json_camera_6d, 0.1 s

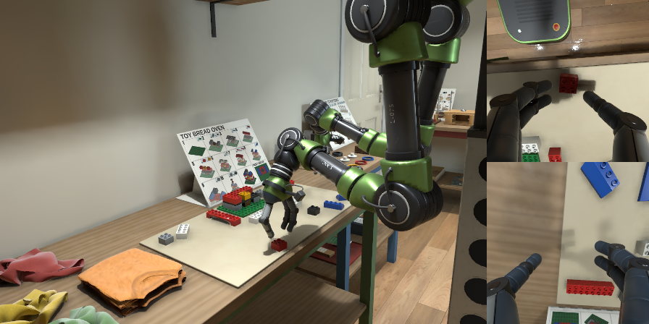R 309 21 1476, 4 97 25, -48 24 -84, 74, tips 0 -46 146, 12 45 147, -12 45 147. L 97 184 1033, 6 96 27, -76 22 -61, 43, tips 0 30 145, 12 -30 147, -12 -30 147. Base. Camera 1317, -4 -96 -26
{"right": {"position": [0.309, 0.021, 1.476], "rotation": [0.877, 0.085, -0.472, -0.478, 0.241, -0.845], "gripper": 0.074, "thumb": [0.000, -0.046, 0.146], "index": [0.012, 0.045, 0.147], "middle": [-0.012, 0.045, 0.147]}, "left": {"position": [0.097, 0.184, 1.033], "rotation": [0.649, 0.171, -0.741, -0.759, 0.220, -0.613], "gripper": 0.043, "thumb": [0.000, 0.030, 0.145], "index": [0.012, -0.030, 0.147], "middle": [-0.012, -0.030, 0.147]}, "base": [0.000, 0.000, 0.000]}

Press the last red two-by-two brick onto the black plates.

{"right": {"position": [0.309, 0.022, 1.476], "rotation": [0.877, 0.085, -0.472, -0.478, 0.241, -0.845], "gripper": 0.075, "thumb": [0.000, -0.046, 0.146], "index": [0.012, 0.046, 0.147], "middle": [-0.012, 0.046, 0.147]}, "left": {"position": [0.100, 0.211, 1.041], "rotation": [0.654, 0.169, -0.738, -0.755, 0.221, -0.618], "gripper": 0.043, "thumb": [0.000, 0.030, 0.145], "index": [0.012, -0.030, 0.147], "middle": [-0.012, -0.030, 0.147]}, "base": [0.000, 0.000, 0.000]}
